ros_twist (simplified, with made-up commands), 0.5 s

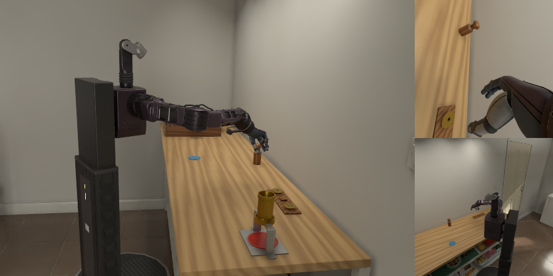R 479 -481 191, 12 -49 -86, 98 22 0, 57, tips 12 4 105, 20 74 105, 5 74 106, -8 34 55, -17 33 50. Base. Camera -668 -1499 627, 61 75 -25, 78 -62 4

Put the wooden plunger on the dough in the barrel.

twist: {linear: {x: 0.172, y: 0.172, z: -0.018}, angular: {x: -0.02, y: 0.00, z: 0.33}}
gripper: {position: 0.057}
thumb: {thumb_x: 0.000, thumb_y: 0.000, thumb_z: 0.000}
index: {index_x: 0.000, index_y: 0.000, index_z: 0.000}
middle: {middle_x: 0.000, middle_y: 0.000, middle_z: 0.000}
ring: {ring_x: 0.000, ring_y: 0.000, ring_z: 0.000}
little: {little_x: 0.000, little_y: 0.000, little_z: 0.000}
cmd_vel: {linear: {x: 0.000, y: 0.000}, angular: {z: 0.000}}
